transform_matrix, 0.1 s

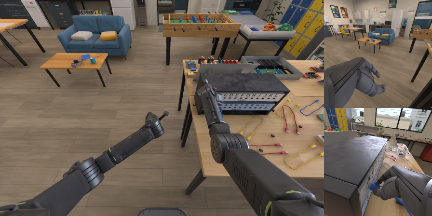R 700 -324 181, 53 -5 -85, -9 -100 0, 0, tips 10 34 104, 13 54 105, 6 38 52, -9 36 47, -18 35 43. L 591 26 144, 49 -41 -77, -64 -77 0, 11, tips 13 -23 104, 13 -56 105, 6 -37 62, -8 -33 56, -18 -34 49. Base. Head 0 48. Camera 131 -1 741, 67 0 -75, 0 -100 0
right matrix: 0.844 -0.092 0.529 0.700 -0.077 -0.996 -0.049 -0.324 0.531 0.001 -0.847 0.181; gripper: 0.000; thumb: 0.010 0.034 0.104; index: 0.013 0.054 0.105; middle: 0.006 0.038 0.052; ring: -0.009 0.036 0.047; little: -0.018 0.035 0.043
left matrix: 0.588 -0.643 0.491 0.591 -0.494 -0.766 -0.412 0.026 0.641 -0.001 -0.768 0.144; gripper: 0.011; thumb: 0.013 -0.023 0.104; index: 0.013 -0.056 0.105; middle: 0.006 -0.037 0.062; ring: -0.008 -0.033 0.056; little: -0.018 -0.034 0.049
base: 0.000 0.000 0.000
head: -0.001 0.839

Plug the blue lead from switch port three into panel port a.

right matrix: 0.844 -0.090 0.529 0.702 -0.075 -0.996 -0.048 -0.323 0.532 0.001 -0.847 0.180; gripper: 0.001; thumb: 0.019 0.054 0.095; index: 0.016 0.033 0.097
left matrix: 0.588 -0.643 0.490 0.592 -0.494 -0.766 -0.411 0.026 0.640 -0.001 -0.769 0.143; index: 0.013 -0.055 0.105; ring: -0.008 -0.034 0.055
